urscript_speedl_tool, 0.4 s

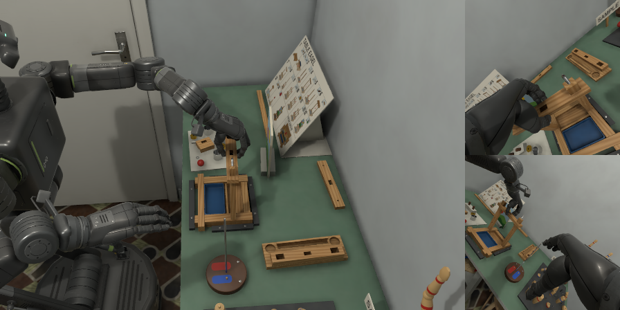R -200 708 478, 37 91 21, 80 -42 44, 96, tips 15 -12 123, 21 106 124, 4 106 125, -13 107 122, -28 104 102. L -5 792 805, 0 100 1, -100 0 -5, 27, tips 14 -26 124, 24 -67 125, 6 -67 125, -10 -43 56, -22 -42 51. Base. Camera 1021, 0 71 71, 100 0 0

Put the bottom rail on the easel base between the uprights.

speedl(in_tool([0.000, 0.000, 0.000, 0.00, 0.00, 0.00]), a=5) # right
rq_move(0) # right
set_thumb([0.000, 0.000, 0.000]) # right
set_index([0.000, 0.000, 0.000]) # right
set_middle([0.000, 0.000, 0.000]) # right
set_ring([0.000, 0.000, 0.000]) # right
set_little([0.000, 0.000, 0.000]) # right
speedl(in_tool([0.000, 0.001, 0.105, 0.00, 0.00, 0.00]), a=5) # left
rq_move(223) # left
set_thumb([0.000, 0.000, 0.000]) # left
set_index([0.000, 0.000, 0.000]) # left
set_middle([0.000, 0.000, 0.000]) # left
set_ring([0.000, 0.000, 0.000]) # left
set_little([0.000, 0.000, 0.000]) # left
set_base([0.000, 0.000, 0.000])
